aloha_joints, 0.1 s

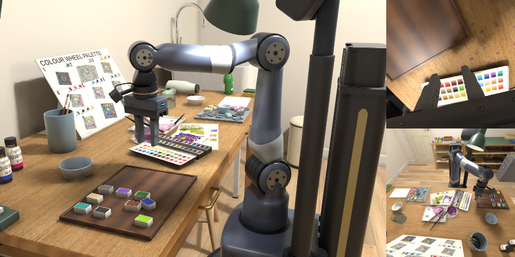R joints -35 9 76 -1 96 -42, 357 208 84, 0 -2 -100, 98 -21 0, 37. Torso joints 128. Base. Camera -57 970 402, 33 -89 -32, -94 -35 -1
[-0.617, 0.155, 1.327, -0.012, 1.668, -0.740, 0.34, 0.128, 0.000, 0.000, 0.000]

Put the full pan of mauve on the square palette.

[-0.734, 0.235, 1.242, 0.001, 1.673, -0.689, 0.34, 0.128, 0.000, 0.000, 0.000]
